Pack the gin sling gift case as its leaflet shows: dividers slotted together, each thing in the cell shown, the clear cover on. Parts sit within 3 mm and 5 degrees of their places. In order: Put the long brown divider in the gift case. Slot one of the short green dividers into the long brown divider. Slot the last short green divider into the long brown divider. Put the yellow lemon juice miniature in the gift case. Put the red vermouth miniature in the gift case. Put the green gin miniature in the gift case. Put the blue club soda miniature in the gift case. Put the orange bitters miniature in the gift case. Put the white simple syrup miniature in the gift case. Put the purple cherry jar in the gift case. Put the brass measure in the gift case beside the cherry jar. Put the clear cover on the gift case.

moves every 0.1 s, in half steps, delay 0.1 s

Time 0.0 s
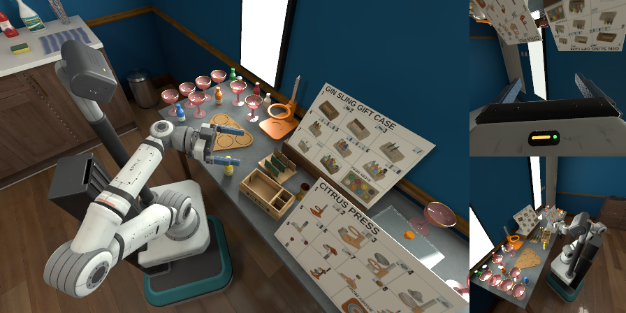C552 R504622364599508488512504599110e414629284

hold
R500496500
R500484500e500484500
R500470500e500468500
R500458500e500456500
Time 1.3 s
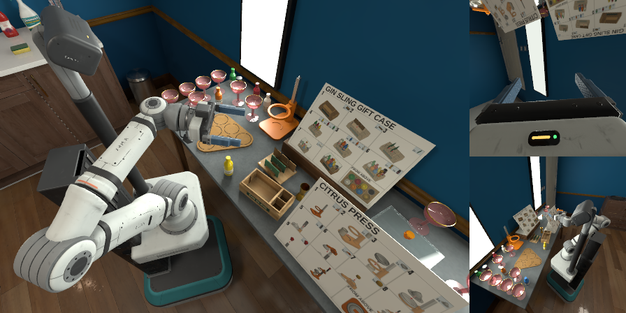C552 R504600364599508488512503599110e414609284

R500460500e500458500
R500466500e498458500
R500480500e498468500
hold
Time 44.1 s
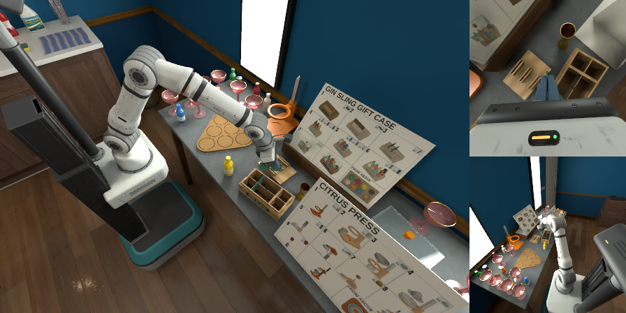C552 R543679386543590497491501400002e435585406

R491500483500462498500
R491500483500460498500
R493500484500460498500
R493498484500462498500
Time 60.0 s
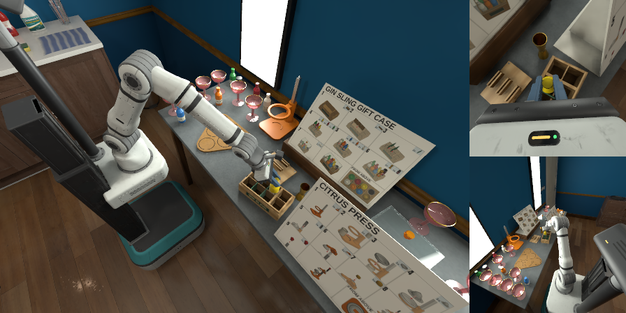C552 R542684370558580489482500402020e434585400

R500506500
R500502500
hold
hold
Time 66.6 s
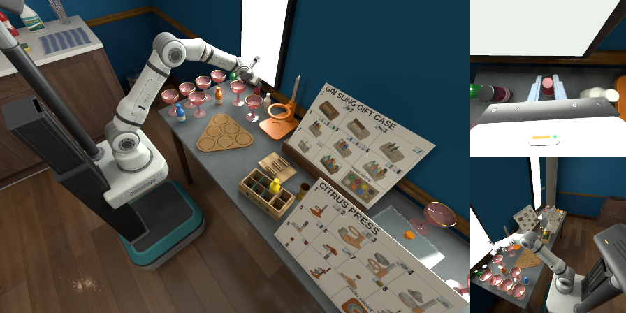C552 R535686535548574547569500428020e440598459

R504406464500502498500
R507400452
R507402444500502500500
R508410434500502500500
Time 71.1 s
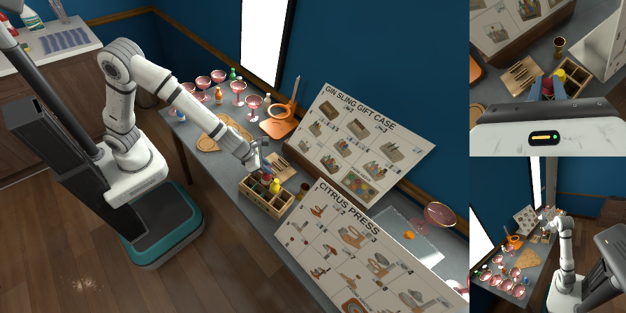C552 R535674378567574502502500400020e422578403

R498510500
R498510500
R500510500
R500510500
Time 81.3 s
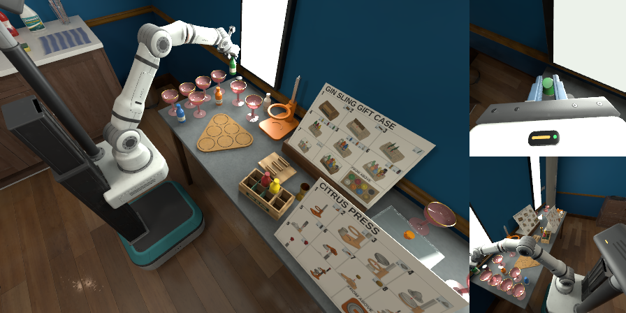C552 R499663573526574561592500460020e426594469

R512418435500514500500
R515446409500516500500
R516474395500518500500
R518492387500518500500
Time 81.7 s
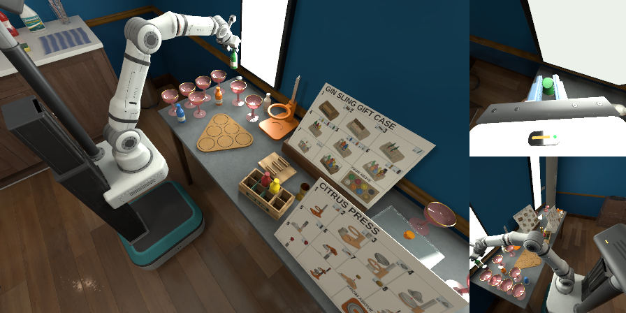C552 R502648558533574558587500451020e420585459

R516498385500518500500
R516500385498520500500
R516500387498520500500
R518500387500518500500
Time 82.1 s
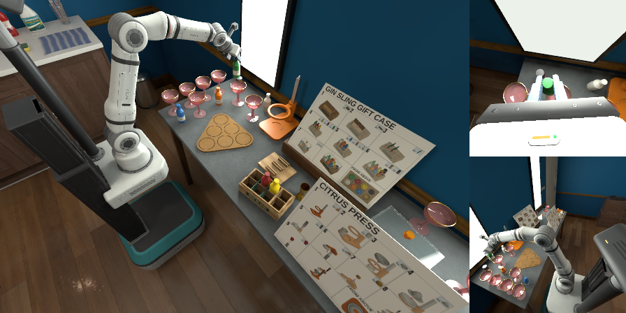C552 R505648534541574553579500439020e414578446

R518500387500518500500
R516500387498518500500
R516500387498518500500
R516500385500520500500
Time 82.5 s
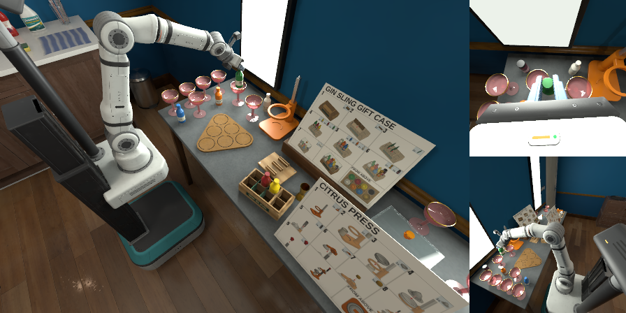C552 R509648510547574548571500430020e408573436

R518500385500520500500
R518500387498518500500
R518500387498518500500
R516500387500518500500
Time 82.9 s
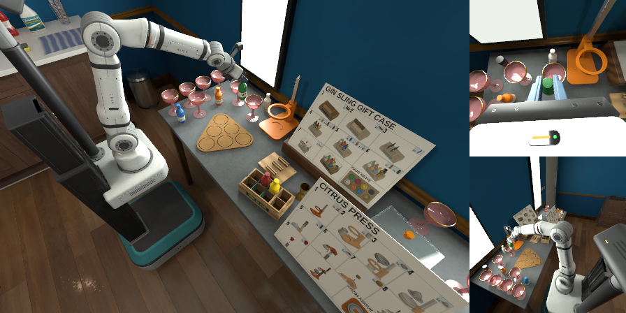C552 R512648486553574541561500421020e402570428

R516500387500520500500
R516502385500520500500
R518504387498518500500
R516508387498518500500
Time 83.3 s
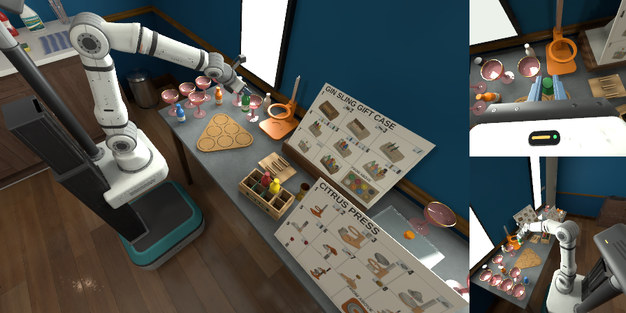C552 R516648462558574533549500413020e397569422

R518510387500520500500
R518514387500520500500
R516518387498518500500
R516522387498518500500
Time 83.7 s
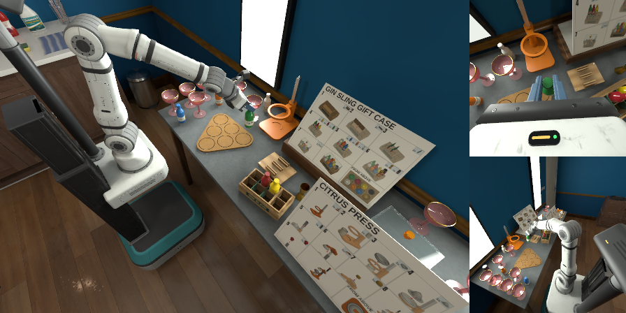C552 R519651438562574525537500407020e397569419

R516524387500518500500
R516528389500518500500
R516530391498518500500
R516530391498518500500
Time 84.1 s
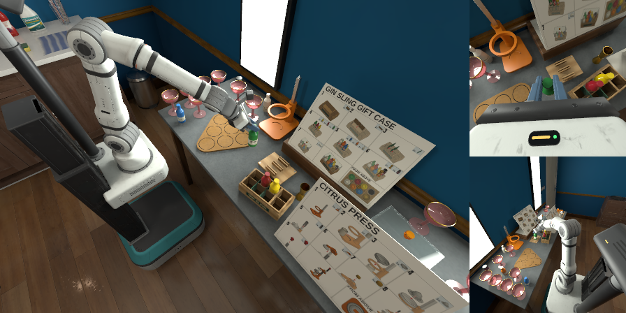C552 R522656414565574517525500403020e401570416

R516530391500518500500
R516534397500518500500
R513538411500516500500
R509540442498510500500
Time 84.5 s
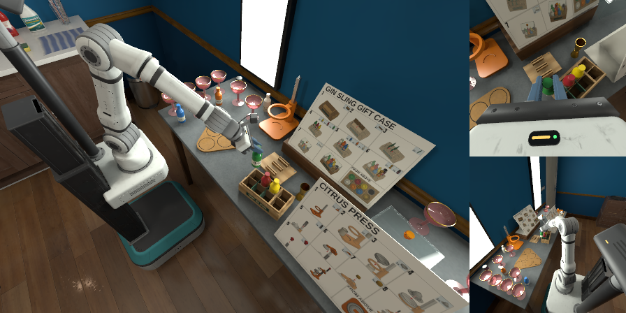C552 R525663392566574509513500401020e408572410

R504538472
R500524492500502500500
hold
hold
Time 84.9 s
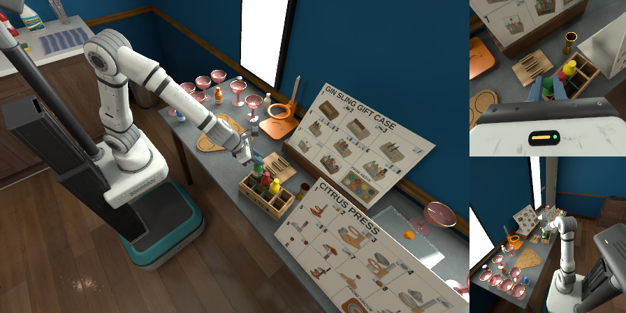C552 R526670386567574506509500400020e413574407

hold
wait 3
R500502502
R500506502
R500508500
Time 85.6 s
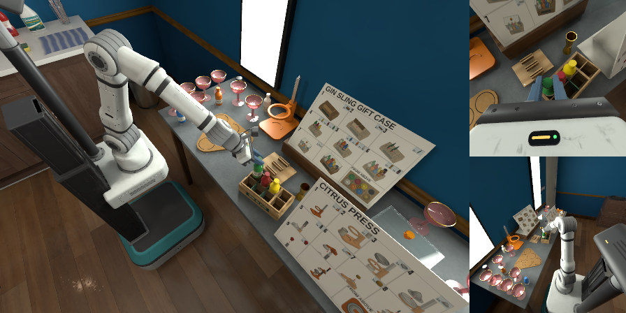C552 R526670386566574506510500400020e413574407

R500510500
R500510500
R500510500
R500510500
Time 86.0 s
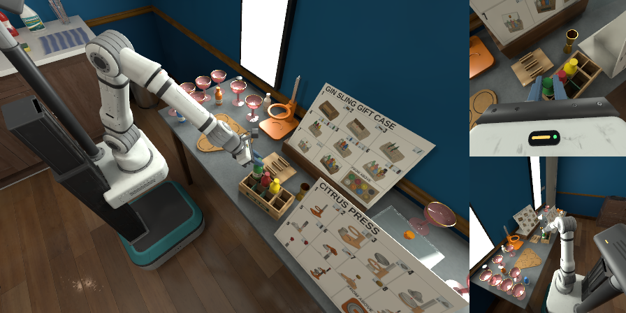C552 R526672386566574506510500400020e415574407

R500510500
R500510500
R500510500
R500510500
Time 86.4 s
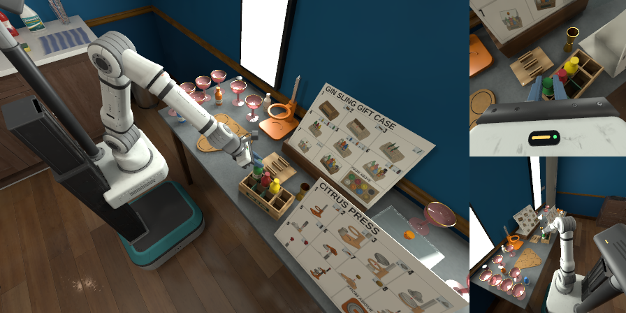C552 R526675386566574506510500400020e416575406

R498510500
R498510500
R500510500
R500510500
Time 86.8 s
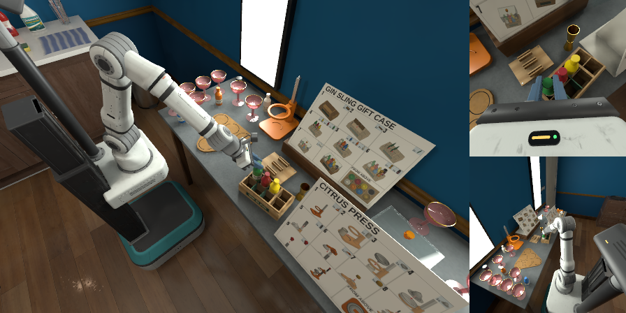C552 R526677386567574506510500400020e417575406

R500510500
R498510500
R500510500
R500510500
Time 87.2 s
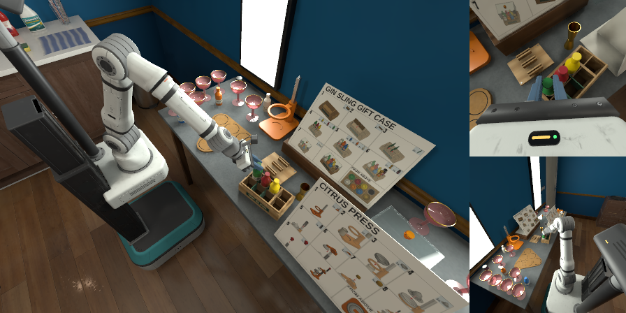C552 R526679386566574506510500400020e418576405

R500510500498500498500
R500510500
R500510500500500500500
R500510500
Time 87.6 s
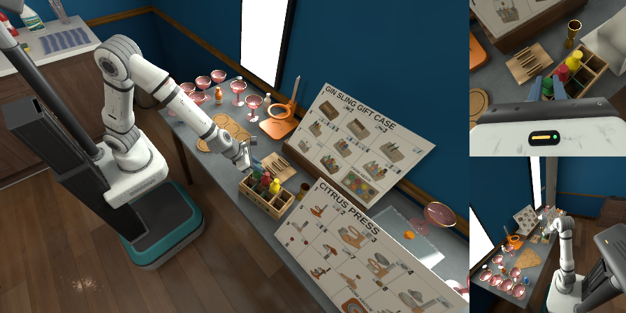C552 R526682386567574506510499400020e420577405

R500510500
R498510500
R500508500
R500506500
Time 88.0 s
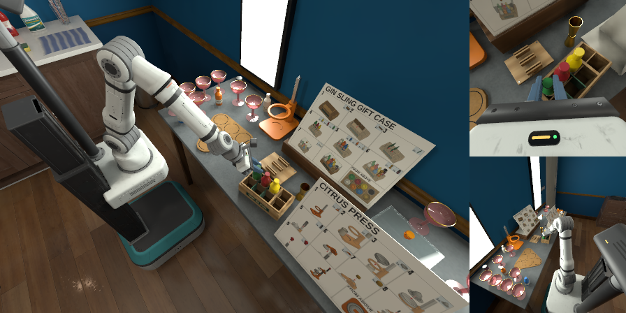C552 R526684386567574506510500400020e421577404

hold
hold
R498500500
hold
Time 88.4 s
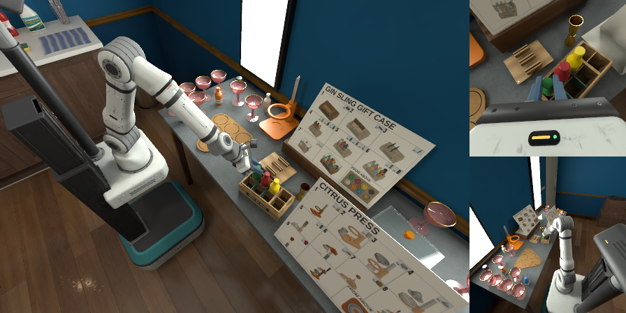C552 R526685386567574506510500400020e422578404

hold
R500500500500500500514
R500500500500500500508
hold
hold
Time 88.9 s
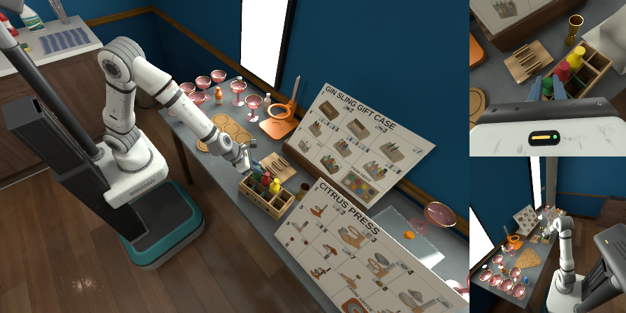C552 R526685386567574506510500400021e422578404

hold
hold
R498488500
R492466500
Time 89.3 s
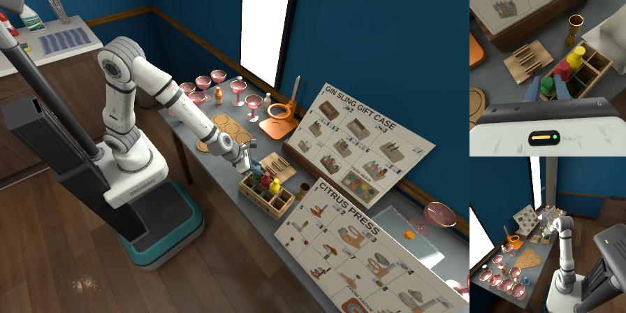C552 R526685386567574506510500400028e422578404

R484444505500496500500
R475432517498488500500
R464444532498478502500
R449472553498468502500
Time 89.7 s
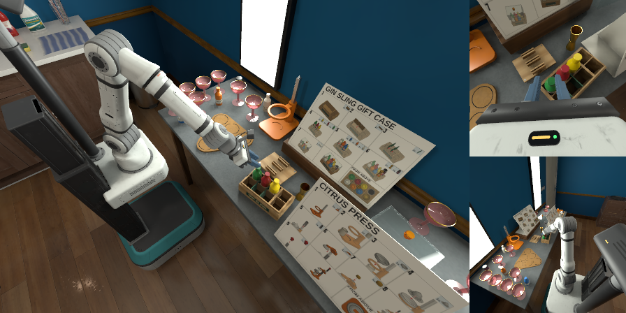C552 R522673389567574509515499401028e414574407

R438494565498464502510
R436500571498462502500
R434500573498460502500
R434502573496460502500
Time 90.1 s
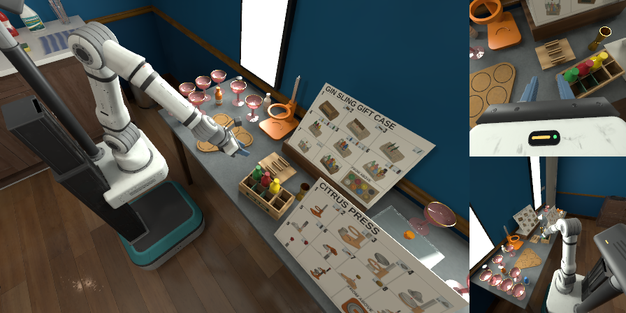C552 R510671402561575525540497409038e404571411

R434502571496462502500
R434500571498462504500
R434500569498460504500
R434500571498460502500
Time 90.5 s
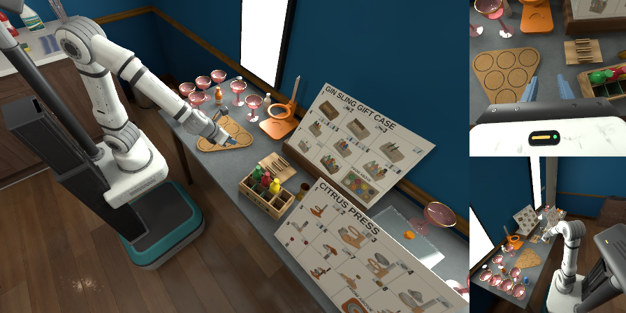C552 R496671417551577538564496423038e395569414

R432502570498462502500
R432502568498462502500
R432500566498460502500
R432500568498460504500
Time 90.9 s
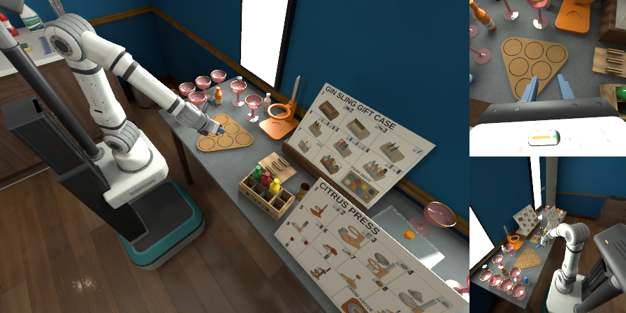C552 R481671432538579549583495444038e387568417

R432500568496462504500
R432500566498462502500
R430500566498462502500
R430500566498460502500
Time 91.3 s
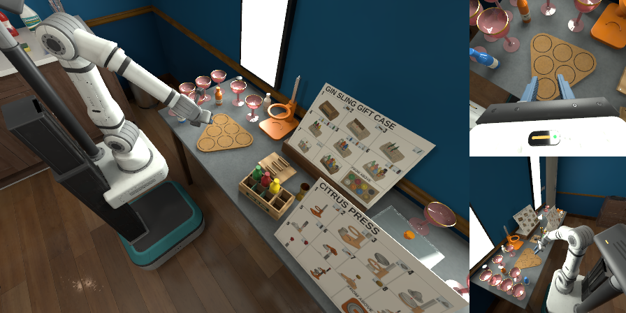C552 R467671446522580555595495469038e381568418

R432500566498460502500
R432500564498462504500
R432500564498462504500
R430500564498462502500
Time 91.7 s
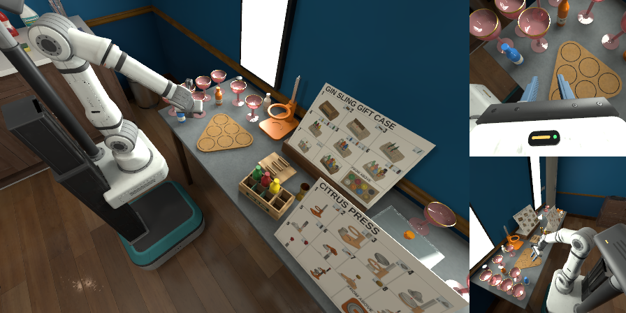C552 R452672460504582557600497497038e375568418

R433500562498462502500
R433500562498462502500
R435502563498462504500
R437504561498464504500
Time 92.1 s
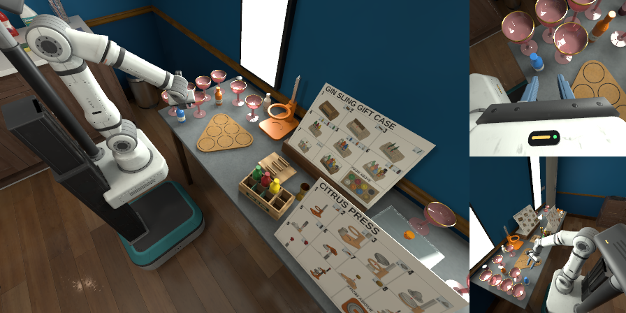C552 R438672473488584554597498524038e374568416

R449512551500472502500
R470522536500484500500
R487522521
R495512510
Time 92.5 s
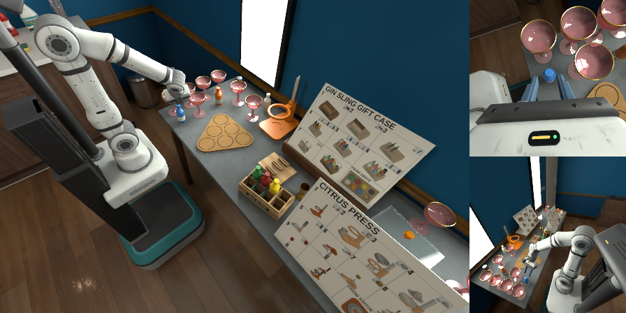C552 R429675482478584549591500540038e377568416

hold
hold
hold
R500514508
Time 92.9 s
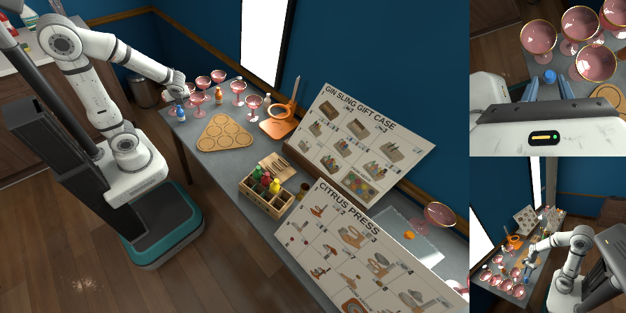C552 R429676483478584550592500540038e379568417

R497530516
R497540520
R495538518
R493532516
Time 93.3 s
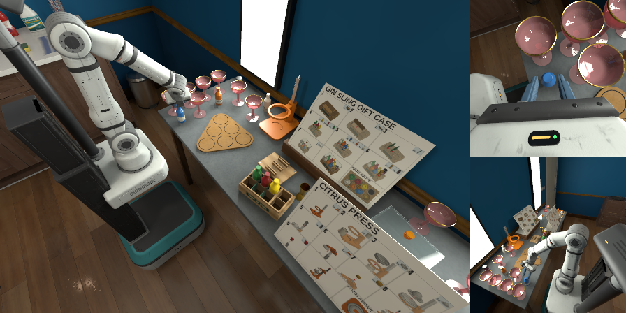C552 R428682486478584550591500540038e384568420

R495526512
R498514506
hold
hold
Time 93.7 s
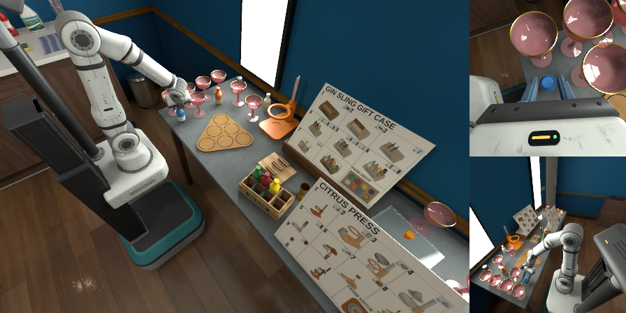C552 R427687488478584550591500540038e388568423

R500500500500500500462
hold
hold
hold
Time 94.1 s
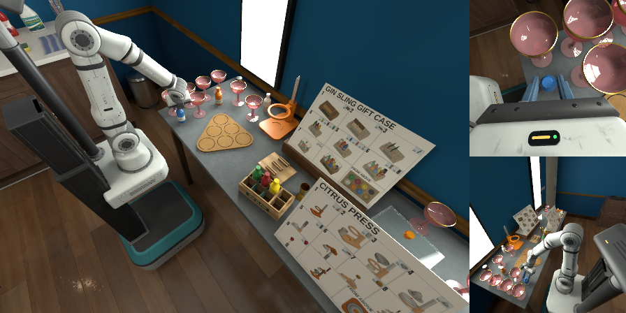C552 R427687488478584550591500540031e388568423

hold
hold
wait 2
R502478498500504500500
R508454492500510502500
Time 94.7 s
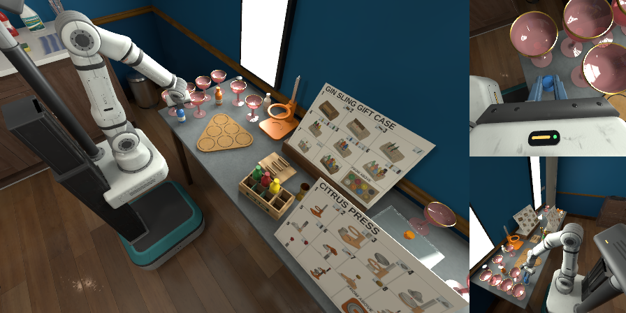C552 R427687488478584550591500540020e388568423

R525438479502520500500
R544434466502530500500
R557436455500536500500
R563440445500538500500
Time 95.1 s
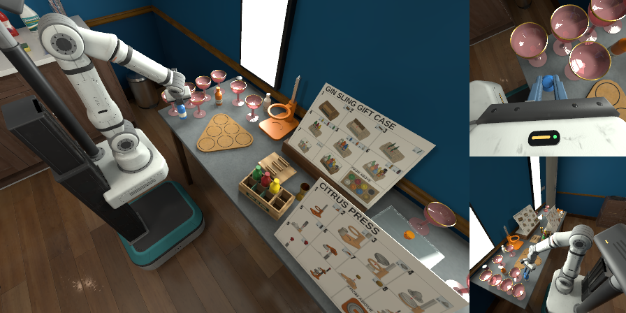C552 R432676484485583553596500527020e378568417

R567446440500538500500
R572450436498538500500
R572452432498538500500
R574454428498538500500
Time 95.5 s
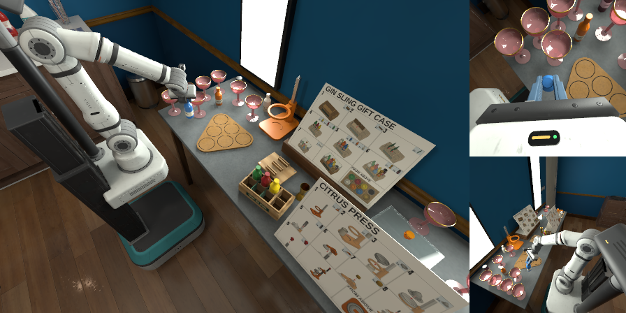C552 R446664472500583555600500500020e369569414

R574458426500538500500
R576462424500538500500
R576466422498540500500
R575468418498540500500
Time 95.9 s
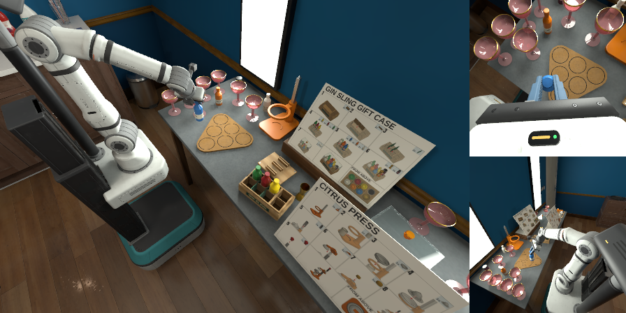C552 R461655456515584553596500473020e367569417

R573470418498538500500
R573472416500538500500
R573476414500540500500
R573480412500540500500
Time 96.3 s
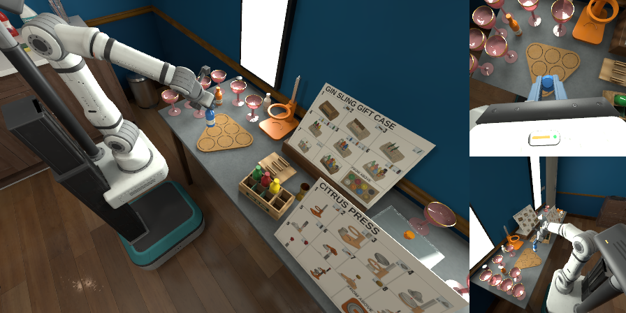C552 R476648439528584546585500447020e372568419

R571484412498538500500
R571486410498538500500
R569490410500540498500
R567494408500540498500
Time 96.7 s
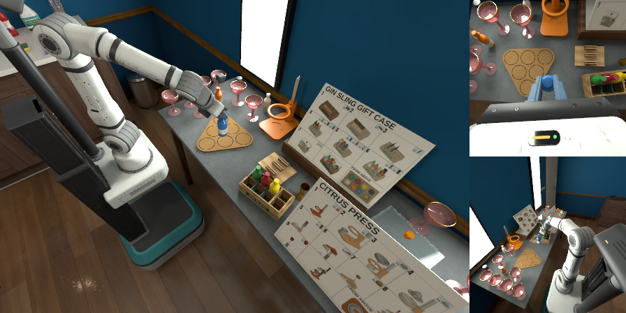C552 R491644420540584536567500426020e380568419

R567498408500538500500
R567500408498538500500
R567504410498540500500
R565508409500540498500
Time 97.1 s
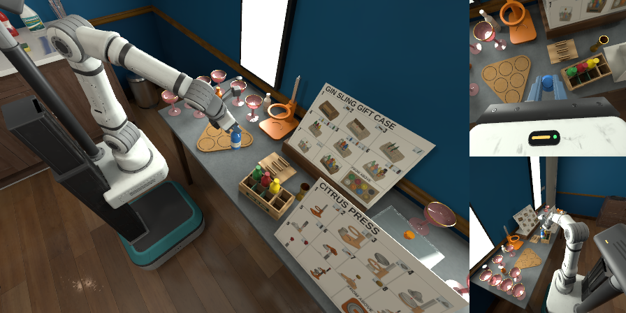C552 R505643400549584524544500410020e391568415

R565514409500540498500
R563518411500538500500
R563526417498538500500
R562536421498538500500
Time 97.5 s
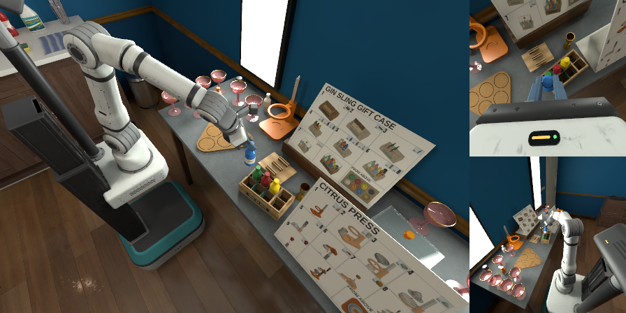C552 R518646381554584510517501401020e403571409

R560546429498540500500
R554556437500540500500
R543570450500536500500
R534578464500530500500
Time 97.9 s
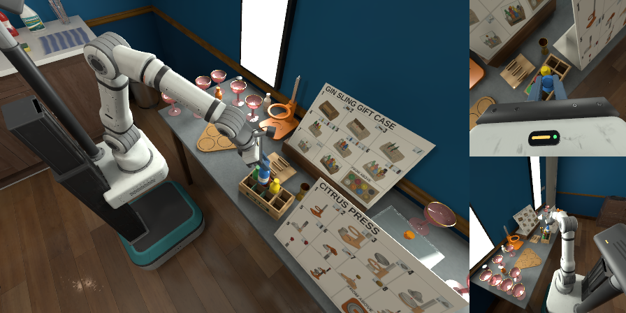C552 R530655366554584494489500401020e416575404

R519568483498518500500
R506550496
R500526502
hold
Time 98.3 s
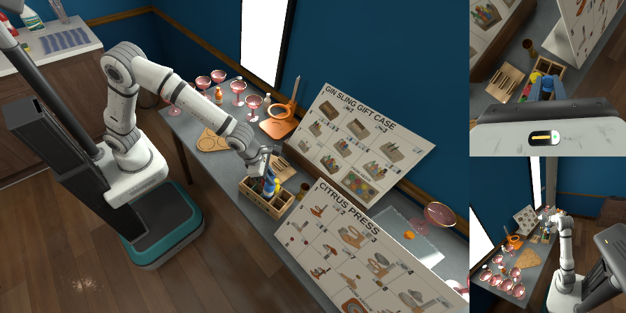C552 R534668361552584486475499403020e424579401

hold
hold
hold
R500504500502500498500
